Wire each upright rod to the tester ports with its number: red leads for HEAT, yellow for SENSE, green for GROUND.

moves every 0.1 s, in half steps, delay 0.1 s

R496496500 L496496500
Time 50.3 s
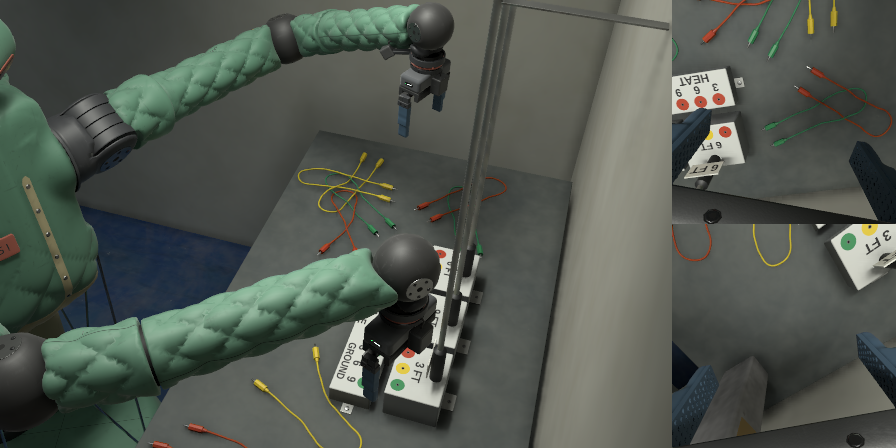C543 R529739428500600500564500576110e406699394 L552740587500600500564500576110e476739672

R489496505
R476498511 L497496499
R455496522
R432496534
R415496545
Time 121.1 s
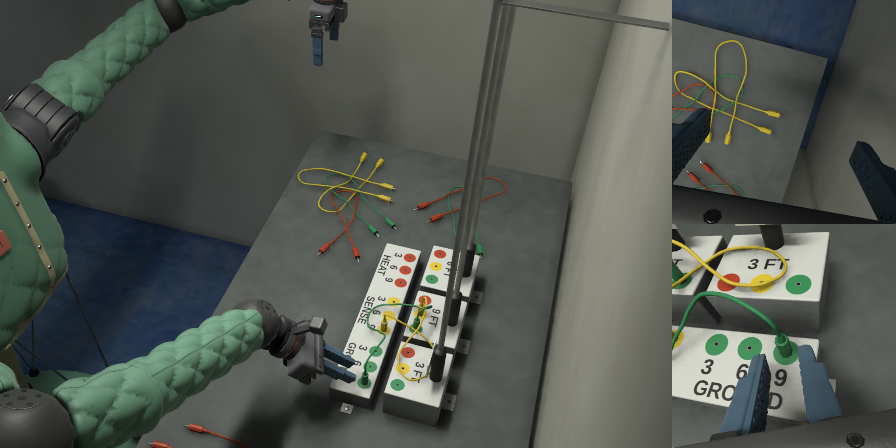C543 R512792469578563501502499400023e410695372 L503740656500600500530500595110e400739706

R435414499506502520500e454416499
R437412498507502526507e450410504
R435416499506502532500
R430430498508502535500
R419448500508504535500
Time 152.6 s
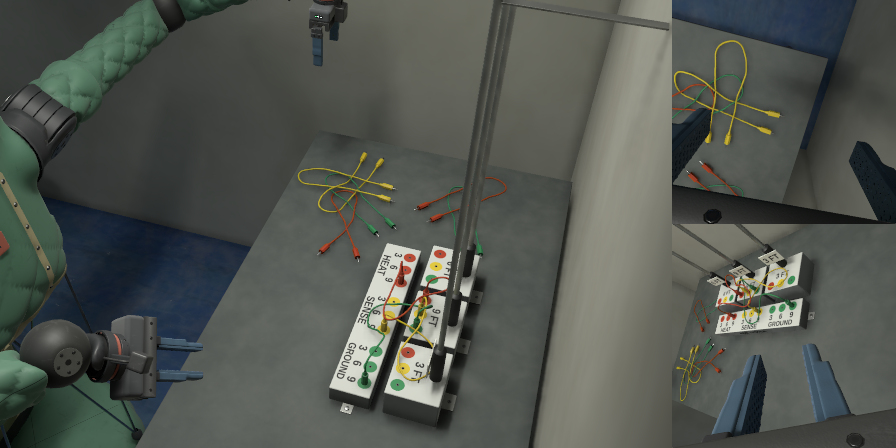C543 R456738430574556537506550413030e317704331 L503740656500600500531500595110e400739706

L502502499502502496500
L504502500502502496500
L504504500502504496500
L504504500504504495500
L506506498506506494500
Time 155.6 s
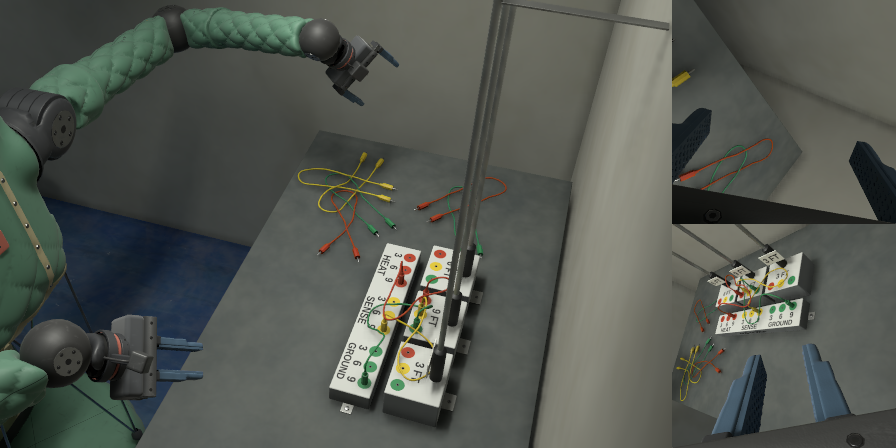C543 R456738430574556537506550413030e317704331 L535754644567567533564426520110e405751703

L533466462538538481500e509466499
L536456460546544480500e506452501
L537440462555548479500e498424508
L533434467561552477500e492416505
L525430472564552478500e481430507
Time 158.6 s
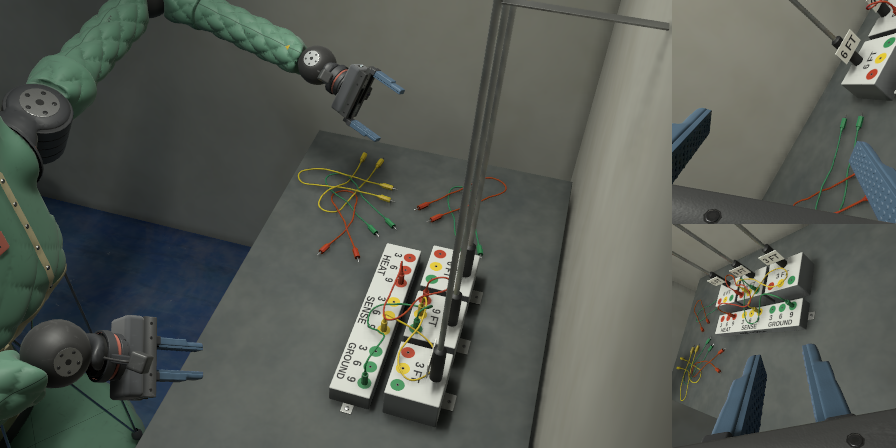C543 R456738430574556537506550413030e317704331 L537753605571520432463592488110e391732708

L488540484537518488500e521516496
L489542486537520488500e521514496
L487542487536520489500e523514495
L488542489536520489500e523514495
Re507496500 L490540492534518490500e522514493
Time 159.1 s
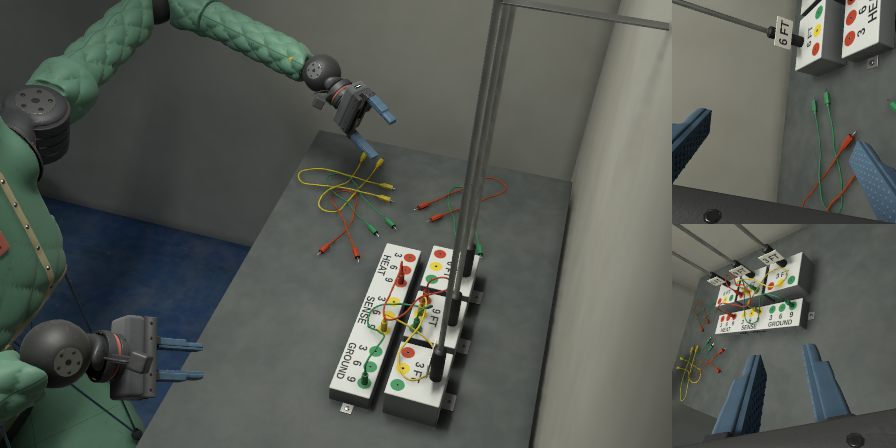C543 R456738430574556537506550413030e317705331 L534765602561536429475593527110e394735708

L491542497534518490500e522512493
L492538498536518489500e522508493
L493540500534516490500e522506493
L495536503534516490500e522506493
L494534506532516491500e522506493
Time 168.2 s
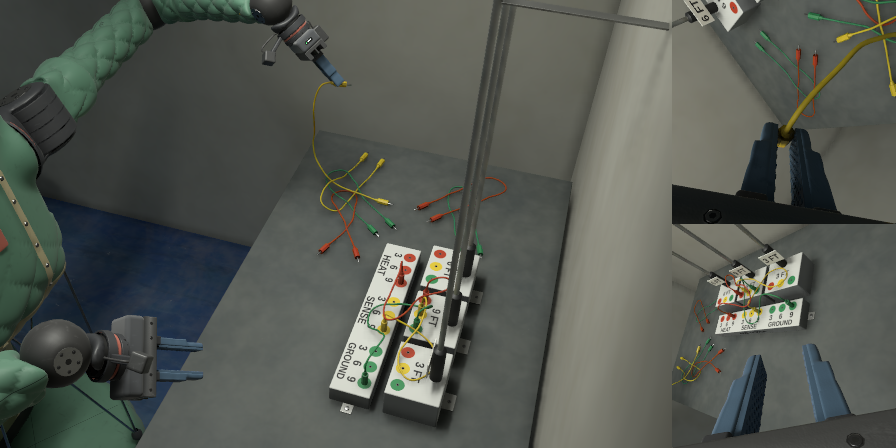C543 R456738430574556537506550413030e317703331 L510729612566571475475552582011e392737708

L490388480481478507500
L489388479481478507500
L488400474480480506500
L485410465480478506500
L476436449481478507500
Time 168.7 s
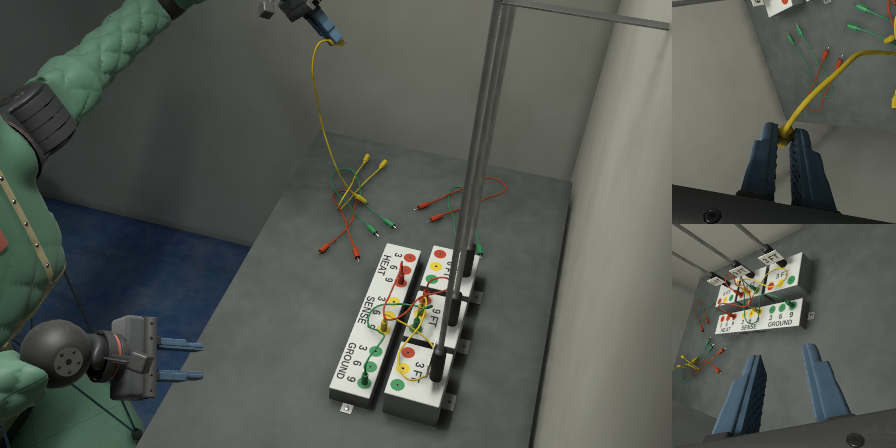C543 R456738430574556537506550413030e317703331 L507699605566571475454564561011e406727703

L469458430481478507500
L464482414481480507500
L459496403480480506500e547460470
L457502399480478506500
L453502397481478507500
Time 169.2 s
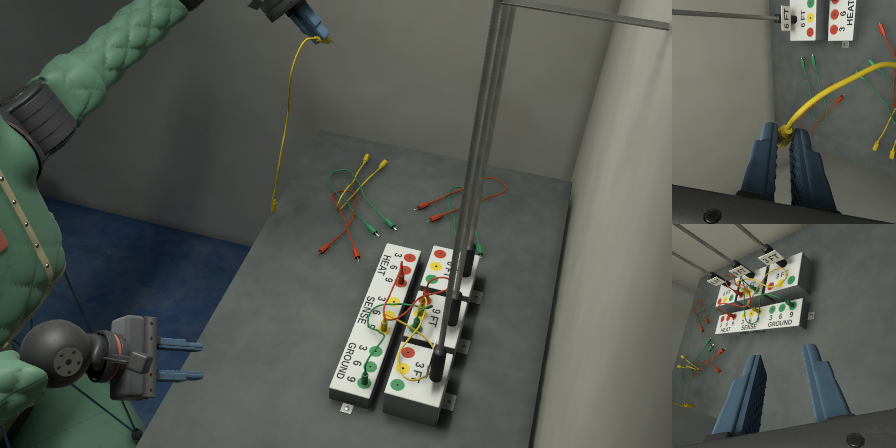C543 R456738430574556537506550413030e317704331 L499695585566571476441570541011e418717696

L455504396481480507500
L457504399480480506500
L457504399479480509500e561448447
L458504401479480509500e559444443
L455504400481478507500e562440434
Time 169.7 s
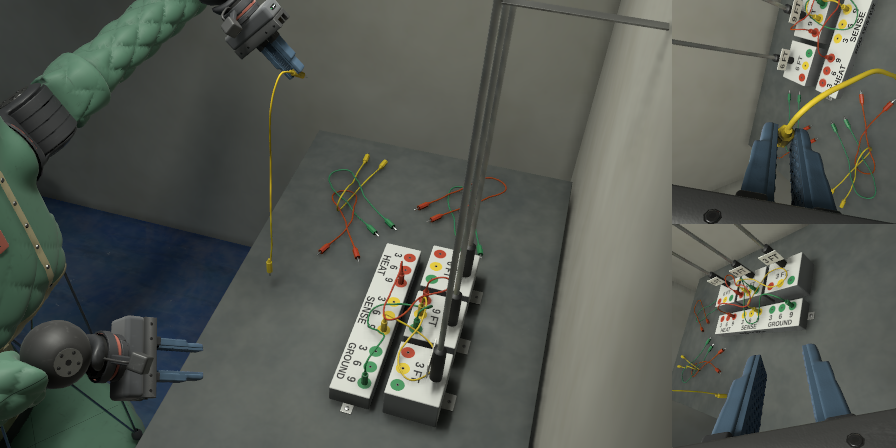C543 R456738430574556537506550413030e317704331 L487696557566571476430570514011e434703683

L455504400480478506500e563444428
L456502398478478507500e565444420
L457504399479480509500e563444412
L458506401481480507500e561446406
L459508407480478506500e555450408
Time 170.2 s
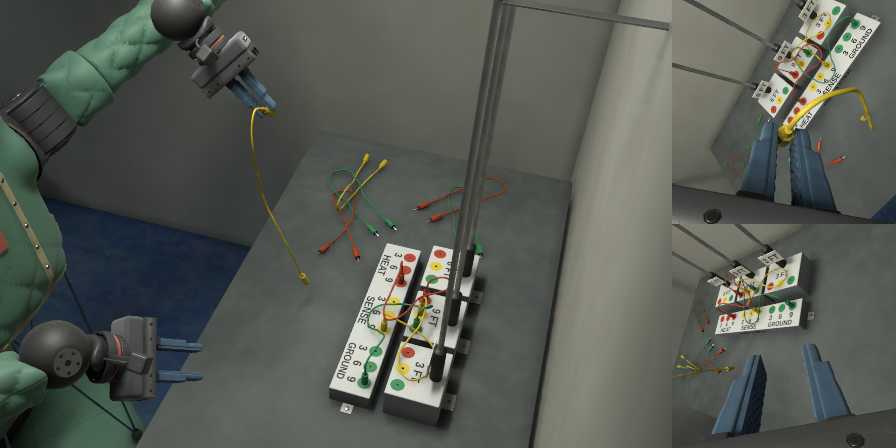C543 R456738430574556537506550413030e317704331 L476698529566571476425565487011e450687661

L463522419478478507500e547464418
L470540438478480507500
L485562465480480506500
L497582485481478507500
L516590499479480509500e525548494
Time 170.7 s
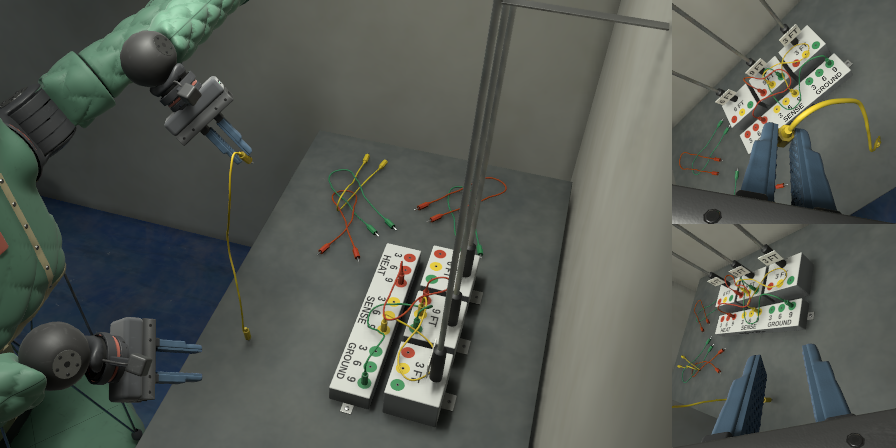C543 R456738430574556537506550413030e317704331 L469710511567571477427556460011e460685646

L529594505478480507500e521558503
L546588509480478506500e521564510
L559584510481478507500e518566513
L566580510481478507500e514566515
L570580512480478506500e511568517
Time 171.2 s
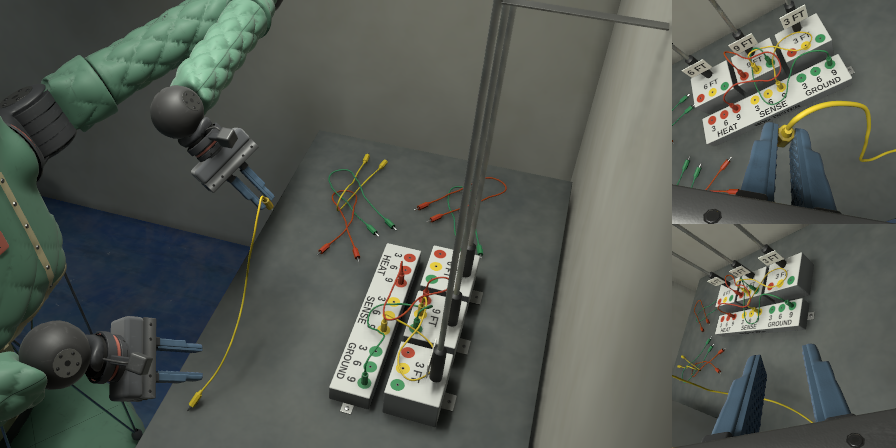C543 R456738430574556537506550413030e317704331 L481735512566571477435540436011e465700649

L570580512480478506500e510568515
L569580511480480506500e509568511
L569578511480480506500e506560510
L569578511480478506500e507558507
L569578511480478506500e508560505
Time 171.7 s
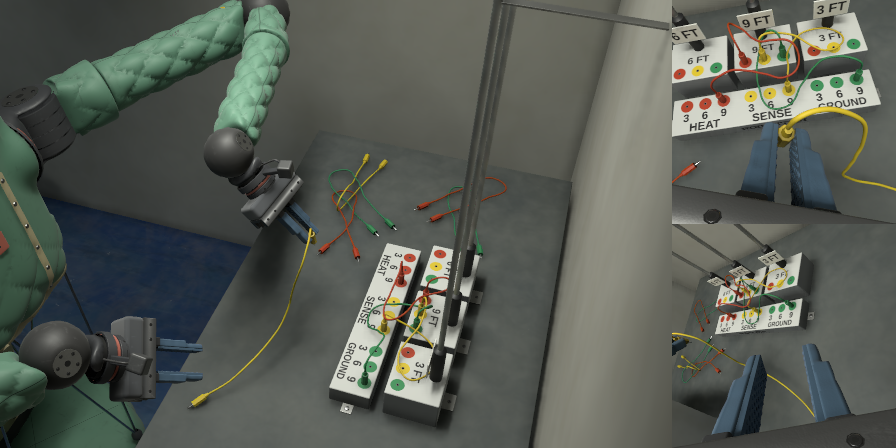C543 R456738430574556537506550413030e317704331 L501758514567571478448523418011e466717653

L566578510480478506500e507554500
L558574505480480506500
L550566501482482505500
L541558497483484504500
L530550495489488502500e513530482
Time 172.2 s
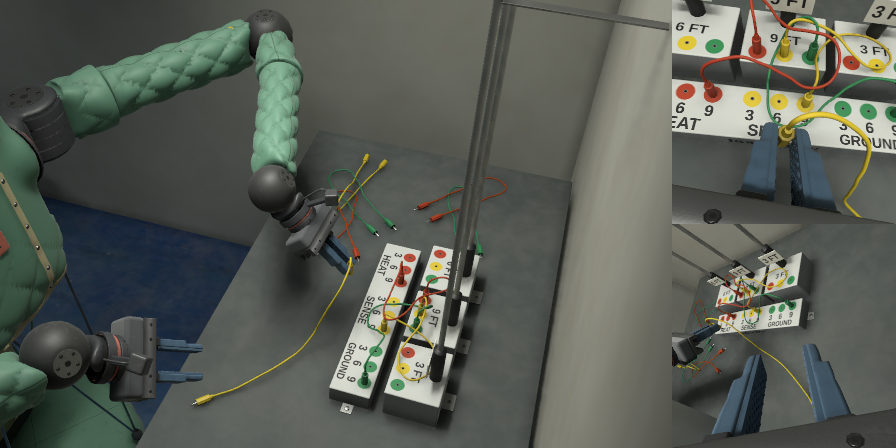C543 R456738430574556537506550413030e317704331 L518780515567571477465503406011e468730652

L518534495494494502500
L511516498
L503504501
L498500501
hold
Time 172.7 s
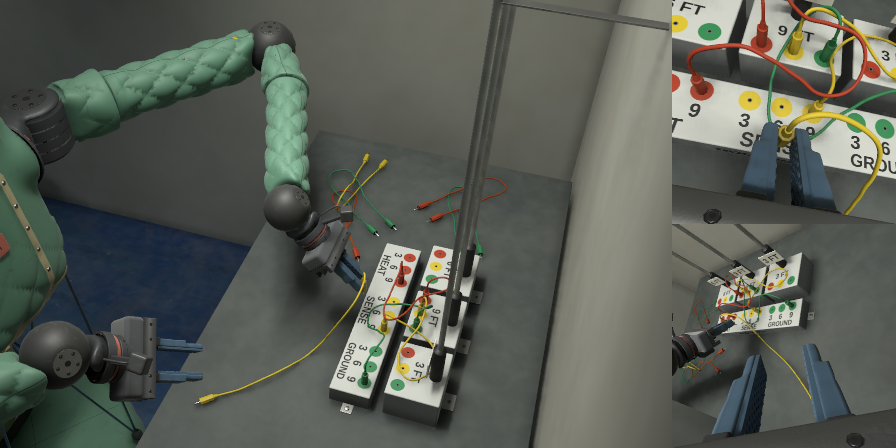C543 R456738430574556537506550413030e317705331 L521786514567571477468500405011e469733651

L498496501500498500500
hold
hold
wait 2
L499498503
L500498504
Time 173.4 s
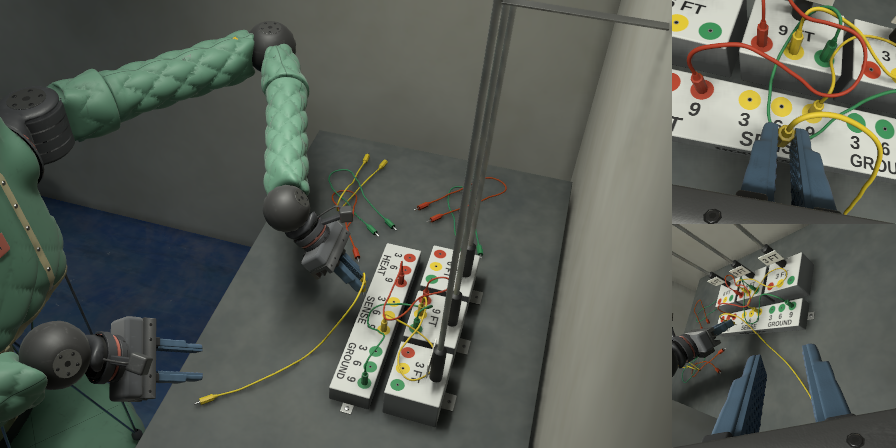C543 R456738430574556537506550413030e317705331 L521786514567571478468500405011e469733651

L500498504
hold
hold
L504500500
L515506497
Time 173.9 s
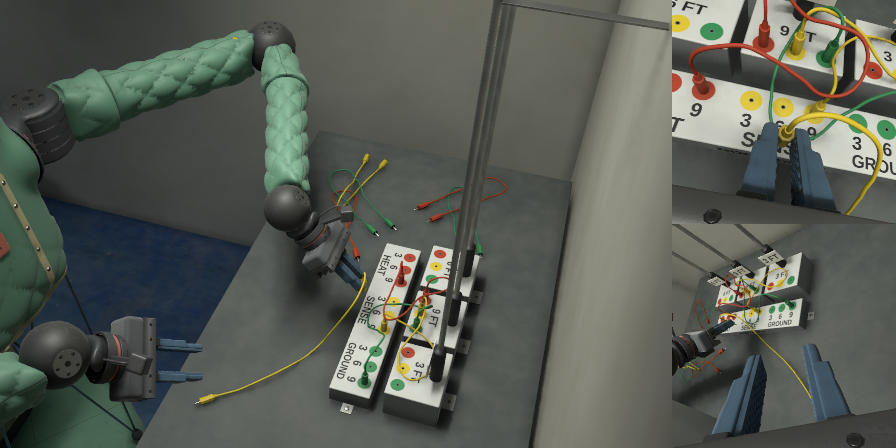C543 R456738430574556537506550413030e317705331 L522786514567571478469500405011e469733651

L528512492
L537516488498500501500
L539520487
L536522489e516510473
L528522492501500502500
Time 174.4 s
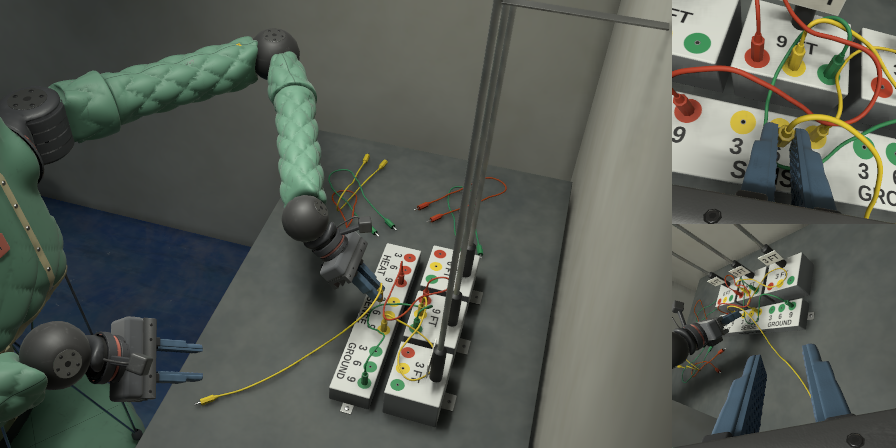C543 R456738430574556537506550413030e317704331 L532792511566572478468500405011e472736646

L521520496
L511516498
L503508501
L498508501
L498510501
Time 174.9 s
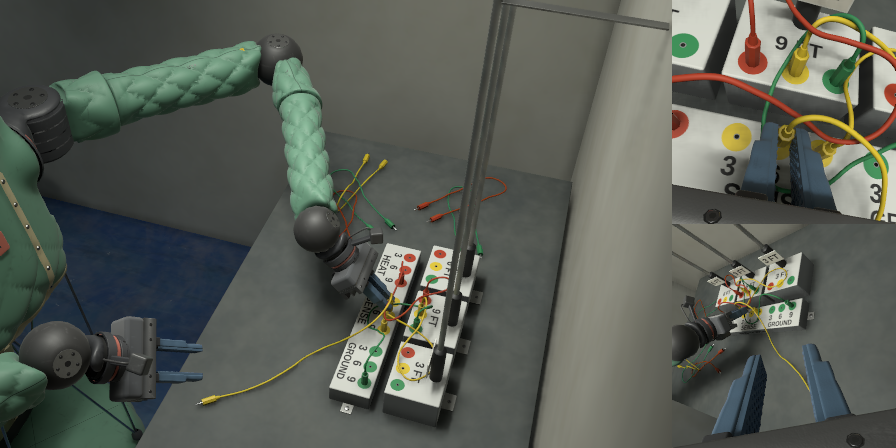C543 R456738430574556537506550413030e317704331 L535796510566572478469500405011e473737644

L498510501
L499510503
L499512503499500503500
L499514503
L501516502502500503500
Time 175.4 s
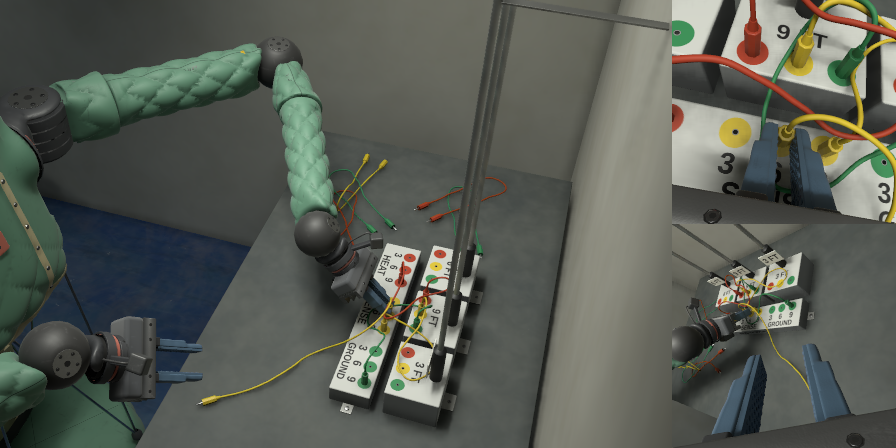C543 R456738430574556537506550413030e317704331 L535799510565573478469499405011e473739644

L501518502502500503500
L501522502500500504500e507504486
L501528502502500506500
L501530502
hold
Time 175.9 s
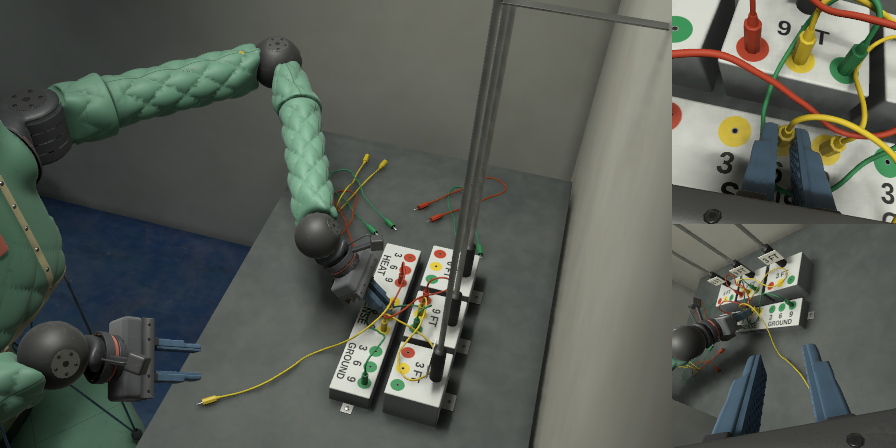C543 R456738430574556537506550413030e317705331 L535800510565573478469500405011e473739643

hold
hold
L501518502500500504500
L499506503499500503500
L499500503500500500500
L499494503
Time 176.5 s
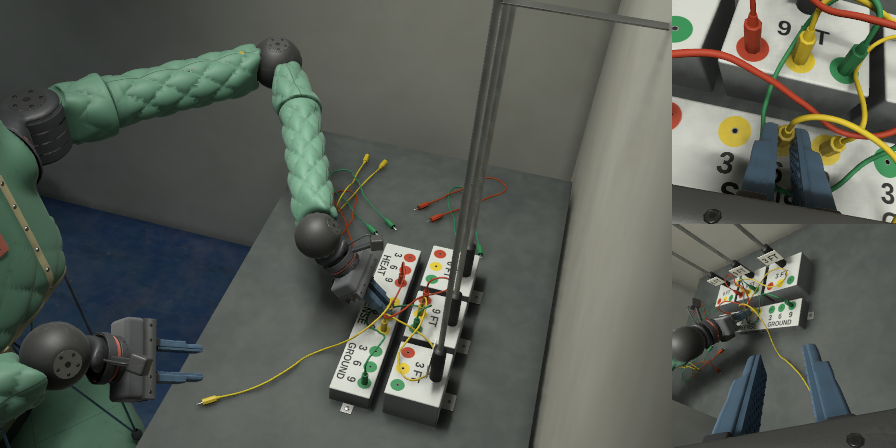C543 R456738430574556537506550413030e317705331 L535800510565573478469499405011e473739644

hold
hold
hold
L498496501
hold
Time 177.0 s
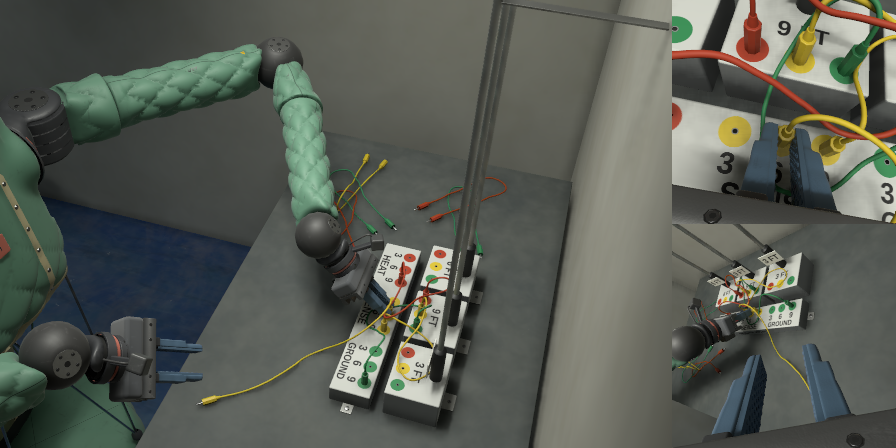C543 R456738430574556537506550413030e316705331 L535800510565573478469500405011e473739644

hold
L499502503
L499508503501500502500
L499514503500500504500
L501518502
L501524502502500506500
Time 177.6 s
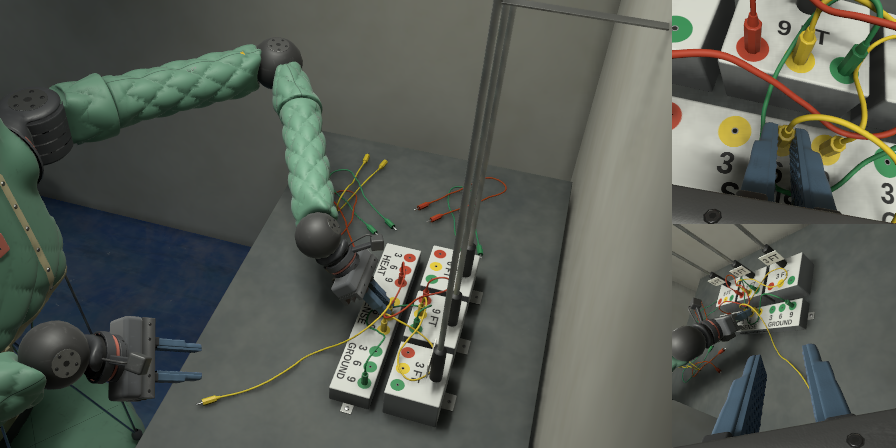C543 R456737430574556537506550413030e317705331 L535800510565573478469499405011e473739644

L501528502
L501530502
hold
hold
L499518503500500504500
L499506503501500502500e505494492
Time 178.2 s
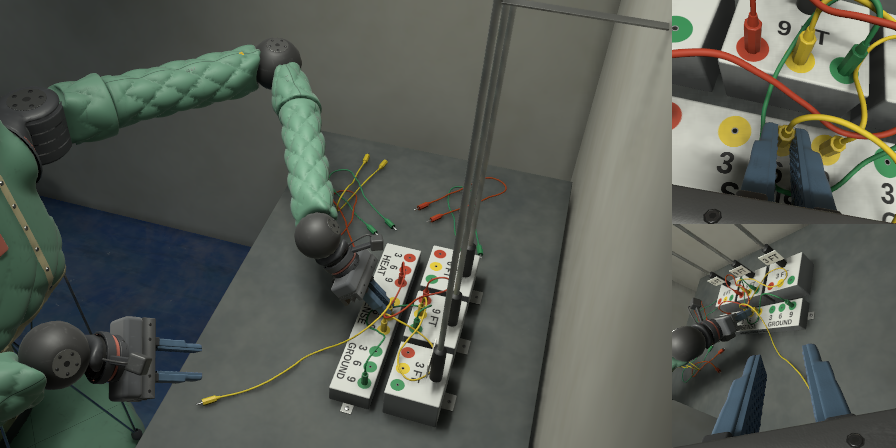C543 R456738430574556537506550413030e317705331 L535800510565573478469499405011e473740644

Re507502500 L499500503e503494493
L498496501500500500500e502500499
hold
hold
hold
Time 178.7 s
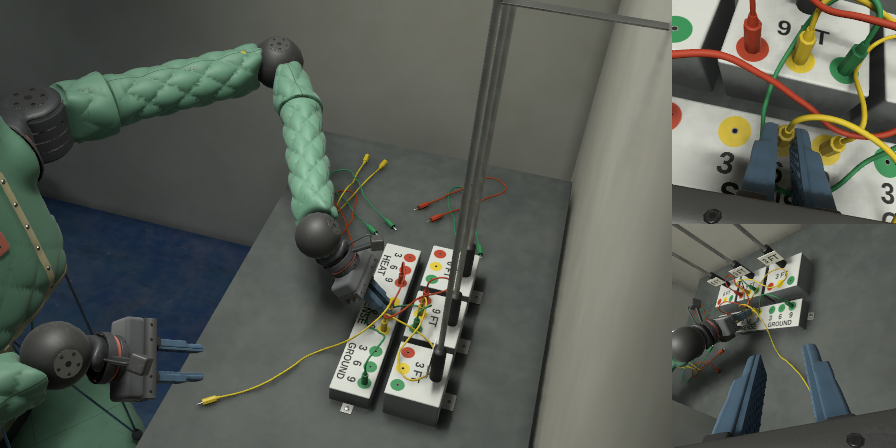C543 R456738430574556537506550413030e317705331 L535800510565573478469500405011e473739644

hold
hold
L499496503500500500511
hold
hold
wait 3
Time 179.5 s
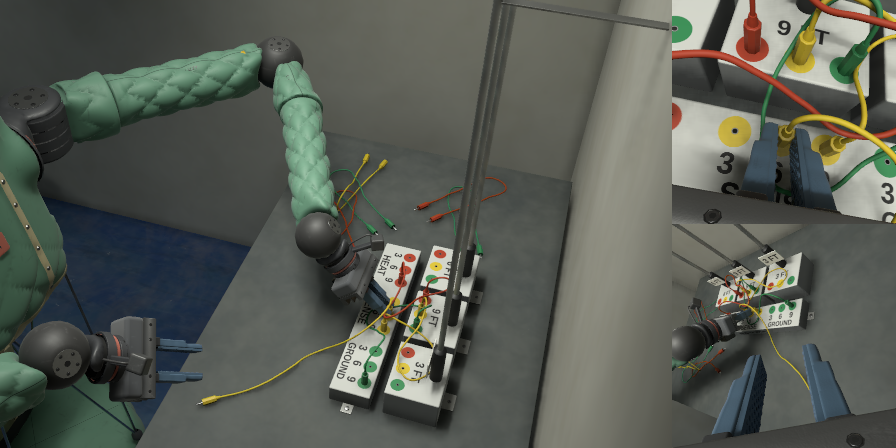C543 R456738430574556537506550413030e317705331 L535800510565573478468500405022e473738644

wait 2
L498498501
L492492503
L484484505
L475472509
L465460515498500501500
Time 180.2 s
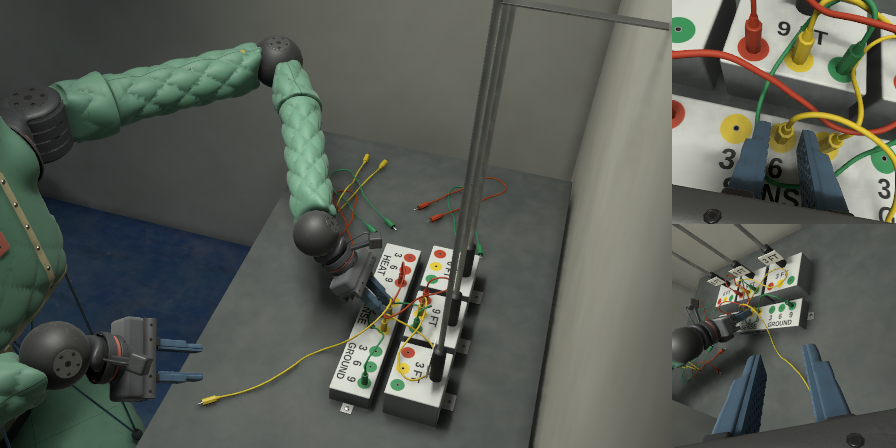C543 R456738430574556537506550413030e317705331 L533798511565573478468500405022e472737645

L453444519496500505500
L445432521497498509500e485472524
L440420522495494518500e485460521
L441416519492492524508e486462519
L441416507491492530500e493464507
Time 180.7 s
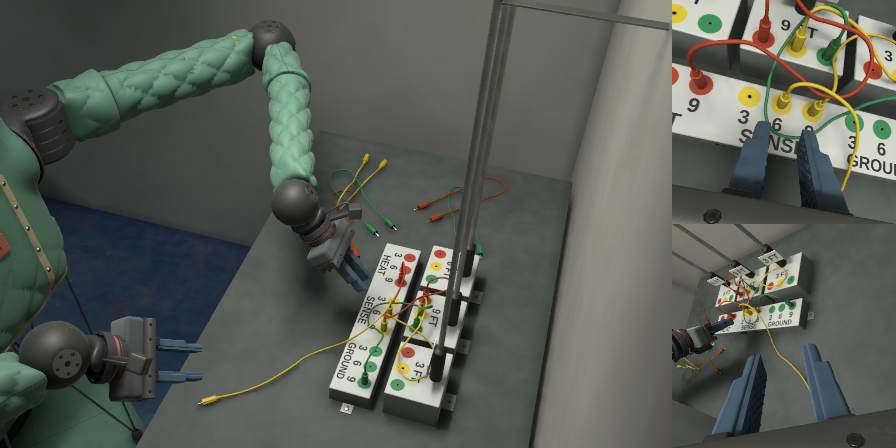C543 R456737430574556537506550413030e317705331 L519780515558578477472493404022e467729653

L440426498491490534500e500468496
L436434482492488539500
L431448466492486539500
L427468449493486538500
L425488439495486537500e537492436
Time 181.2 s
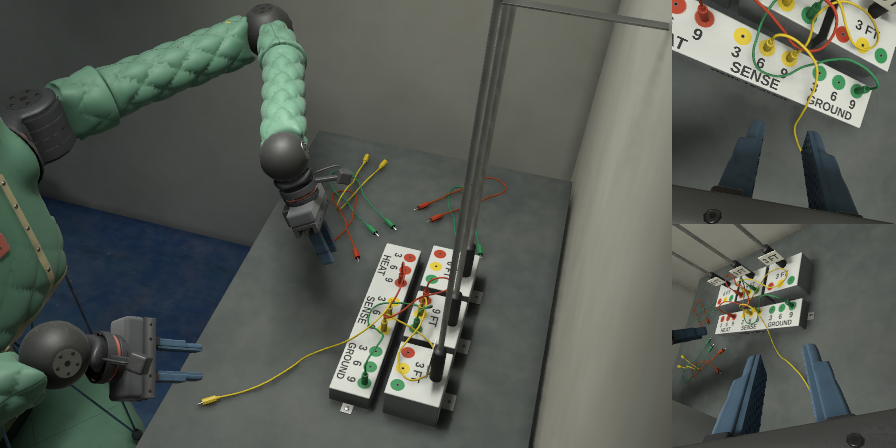C543 R456738430574556537506550413030e317705331 L501763511533591475487478403030e470722648

L426508436497486535500e538500433
L426522436498486537500e537508431
L431536440499486536500
L432546442499486536500
L429552441499486536500
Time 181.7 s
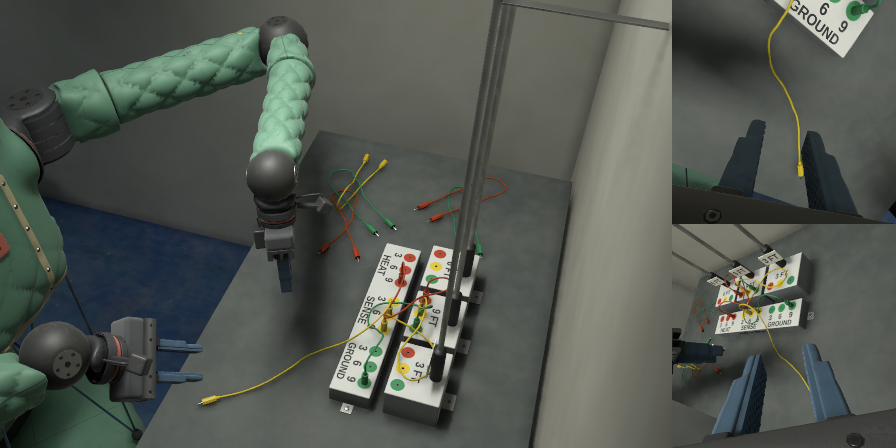C543 R456738430574556537506550413030e317705331 L482769493504597476509476403030e479724630

L429554441502486537500
L429552441504486536500
L429552441504486536500e524540430
Re508492502 L437552446506486534500e520544435
L443552451507486533500
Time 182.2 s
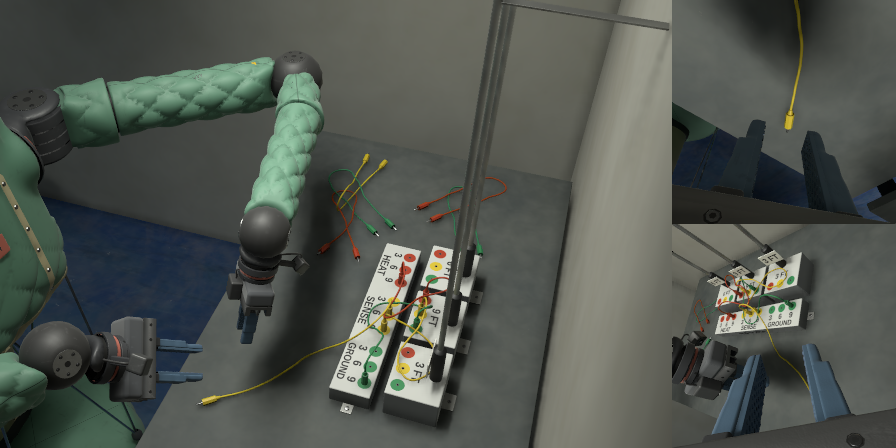C543 R456738430574556537506550413030e317705331 L463784476474594477529485405030e486735612

L455548463507490529500
L467540474505492523500
L479530485504494517500
L490518495502496511500
L496508500
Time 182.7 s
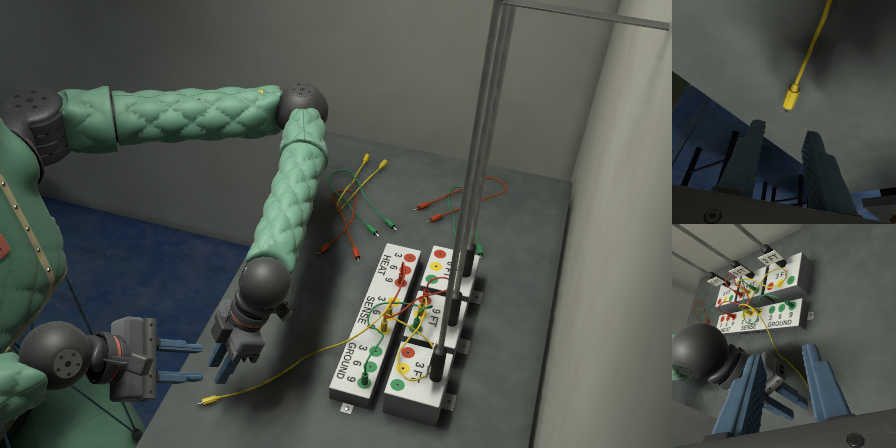C543 R456738430574556537506550413030e317704331 L453796468455587480539499408030e487745604

hold
hold
L497504499499500503500
L496512498498500508500
L492522495494502516500
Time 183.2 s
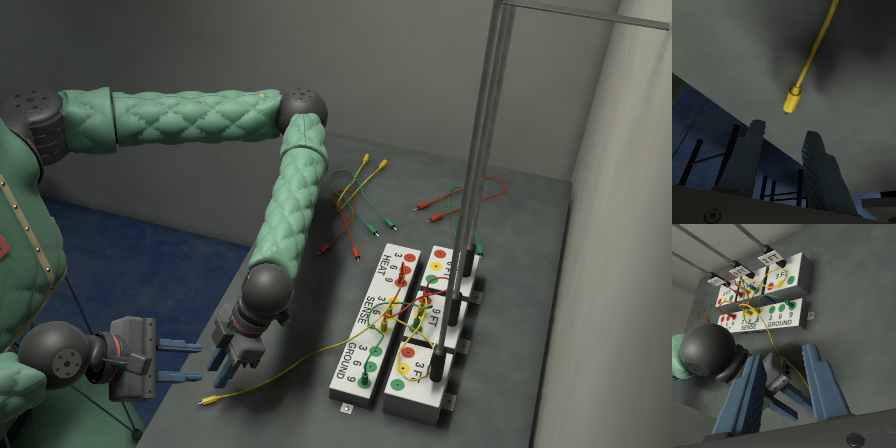C543 R456738430574556537506550413030e317704331 L452799467451584479539500408030e487747604

L490530495490502521500
L488536493491502523500
L490538495490502521500
L492532495492500517500
L493524497496500512500
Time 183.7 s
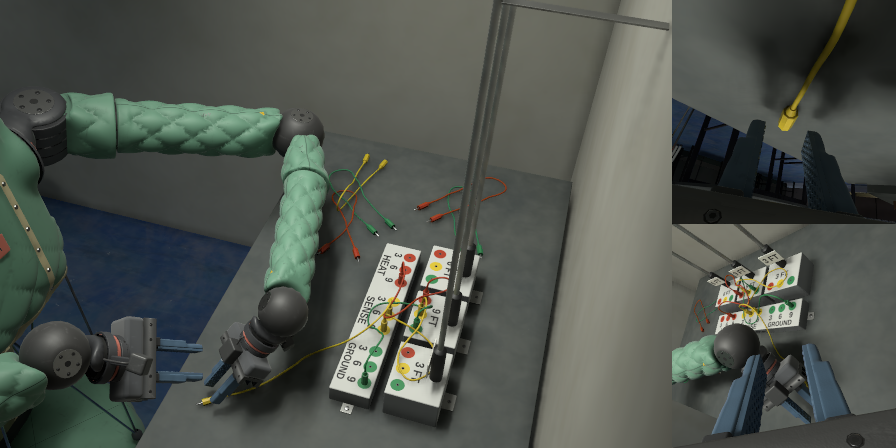C543 R456738430574556537506550413030e317705331 L450808465436572474538500408030e485763605

L494512499
L497506502
L499502503
hold
L498498501500500500469
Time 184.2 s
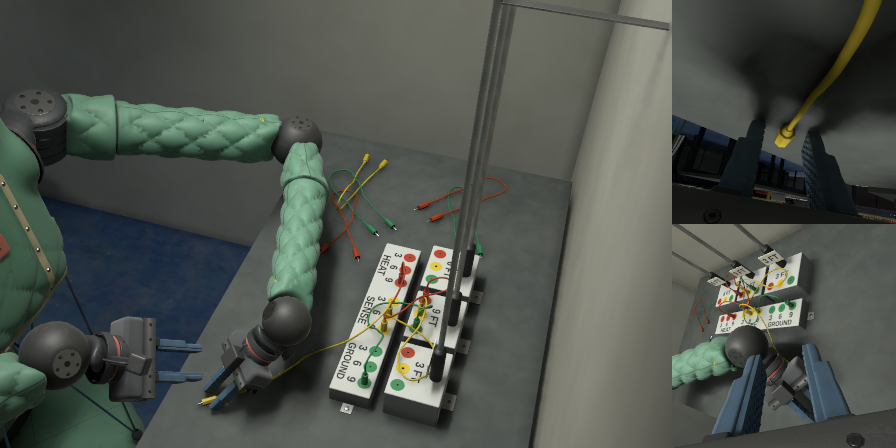C543 R456738430574556537506550413030e317704331 L450811465435571474538500407030e484765605

hold
hold
hold
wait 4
L499488503
L499478503499500498500
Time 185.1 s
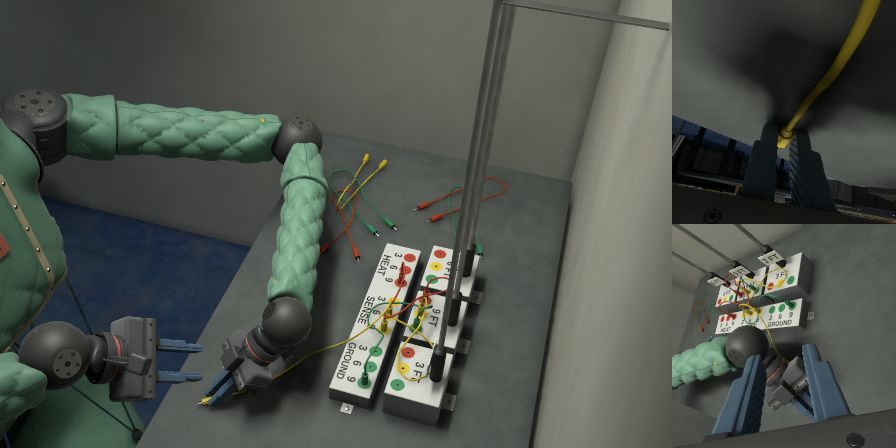C543 R456738430574556537506550413030e317704331 L450810465435571474538501407011e485765605

L499462503497500495500
L503446505496502491500
L511434514494502483500
L522432524492504477500
L539434539492506472500
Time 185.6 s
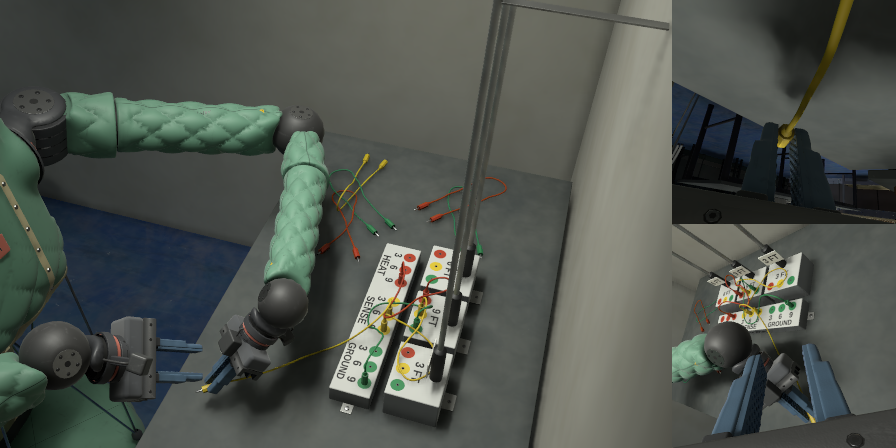C543 R456738430574556537506550413030e317705331 L452798466442576471536493407011e485754609

L551440550492506469500
L563442562491506468500
L565446565494506468500
L569446567494506468500e481454562
L571446566496508467500
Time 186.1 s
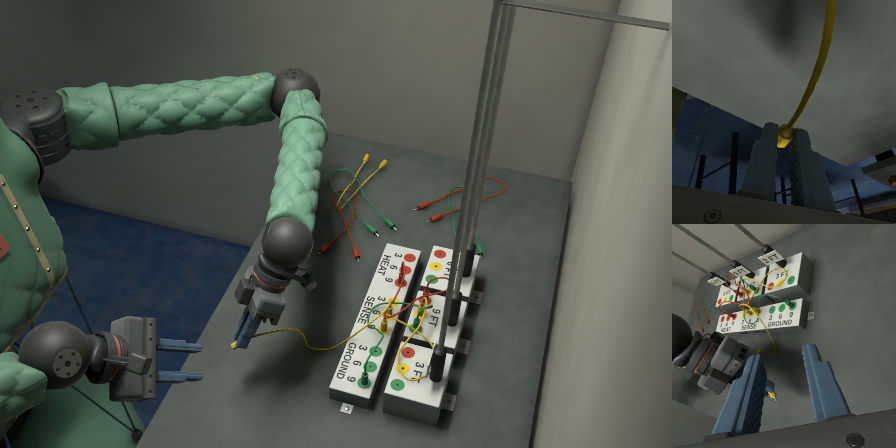C543 R456738430574556537506550413030e317705331 L468782481464588468526477406011e481741626

L569446567496508467500
L569444567497508466500
L569446567498508468500
L570448569500508467500
L569456567500508467500e474478548
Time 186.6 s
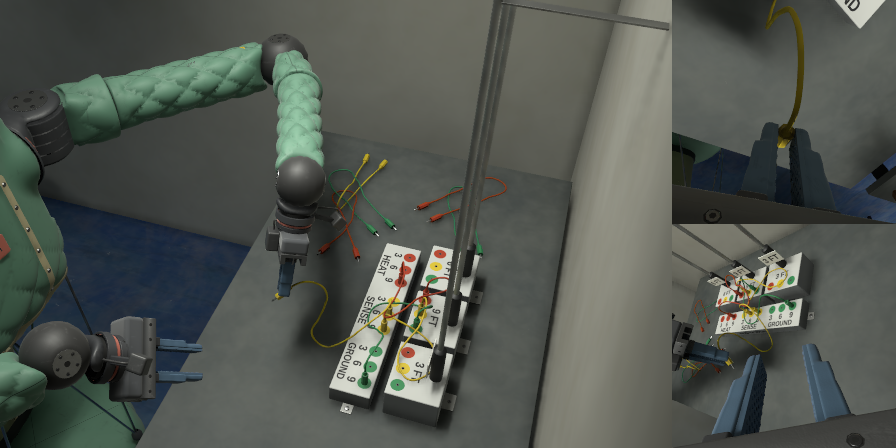C543 R456738430574556537506550413030e317705331 L487768499490594467510468406011e474732643

L570462569500508467500e470480550
L573472570503508467500
L574486571503508467500
L578492573503508467500
L579500578504508466500
